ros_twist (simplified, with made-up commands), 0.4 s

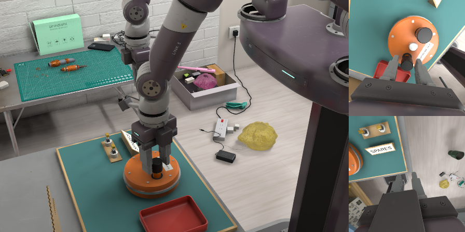R 394 -263 152, -1 0 -100, 1 -100 0, 26. L 459 17 99, 1 0 -100, -96 -29 -1, 42. Base. Camera 717 758 755, -32 -77 -56, -92 39 -1

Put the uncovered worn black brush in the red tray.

right_twist: {linear: {x: 0.000, y: 0.000, z: 0.000}, angular: {x: 0.00, y: 0.00, z: 0.00}}
right_gripper: {position: 0.026}
left_twist: {linear: {x: 0.001, y: 0.000, z: -0.002}, angular: {x: 0.00, y: 0.00, z: -2.19}}
left_gripper: {position: 0.042}
cmd_vel: {linear: {x: 0.000, y: 0.000}, angular: {z: 0.000}}
